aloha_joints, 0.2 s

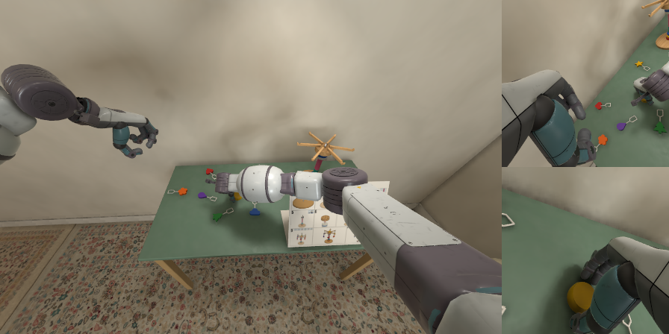R joints 79 13 -99 77 30 -80 109, 748 49 25, 0 0 -100, 87 -50 0, 65, tips 21 15 153, 34 101 155, 9 100 155. L joints 80 75 -54 121 76 -68 22, 619 332 445, 1 1 -100, -92 39 0, 8, tips 24 -38 133, 26 -78 135, 9 -54 92. Torso joints 528. Base. Head -2 43. Camera 162 -3 788, 73 -3 -69, -4 -100 0
[1.397, 1.310, -0.951, 2.108, 1.328, -1.183, 0.381, 0.06, 0.024, -0.038, 0.133, 0.026, -0.078, 0.135, 0.009, -0.054, 0.092, 1.387, 0.232, -1.720, 1.337, 0.527, -1.396, 1.900, 0.55, 0.021, 0.015, 0.153, 0.034, 0.101, 0.155, 0.009, 0.100, 0.155, 0.528, 0.000, 0.000, 0.000, -0.042, 0.756]

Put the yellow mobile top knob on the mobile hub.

[1.396, 1.311, -0.951, 2.107, 1.328, -1.181, 0.379, 0.06, 0.024, -0.038, 0.133, 0.026, -0.078, 0.135, 0.009, -0.054, 0.093, 1.377, 0.228, -1.721, 1.323, 0.517, -1.385, 1.903, 0.54, 0.021, 0.015, 0.153, 0.034, 0.100, 0.155, 0.009, 0.100, 0.154, 0.528, 0.000, 0.000, 0.000, -0.041, 0.756]
